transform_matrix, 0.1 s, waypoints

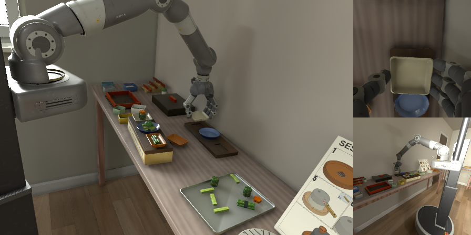R 757 -49 87, 9 3 -100, 91 -41 7, 77, tips 0 -53 176, 30 47 178, 0 47 178, -30 47 178. Base. Camera -198 -781 580, 67 62 -40, 70 -70 9
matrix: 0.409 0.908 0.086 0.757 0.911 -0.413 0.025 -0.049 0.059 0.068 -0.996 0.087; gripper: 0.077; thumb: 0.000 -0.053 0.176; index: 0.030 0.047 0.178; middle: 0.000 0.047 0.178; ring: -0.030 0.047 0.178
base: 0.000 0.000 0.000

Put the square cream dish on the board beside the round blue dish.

matrix: 0.383 0.919 0.088 0.760 0.921 -0.387 0.035 -0.051 0.067 0.068 -0.995 0.083; gripper: 0.063; thumb: 0.000 -0.043 0.175; index: 0.030 0.042 0.177; middle: 0.000 0.042 0.177; ring: -0.030 0.043 0.177
base: 0.000 0.000 -0.001
